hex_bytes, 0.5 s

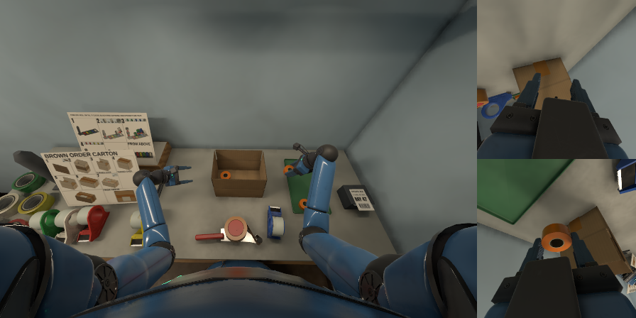R 267 674 454, -34 90 27, -57 4 -82, 56. L -265 719 455, 61 62 48, -14 -51 85, 60. Base. Head 0 52. Camera 844, 0 79 61, 100 0 0

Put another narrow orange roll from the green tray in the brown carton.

2BCA817326DD66862A77E8008008008008008005BD800800800800800
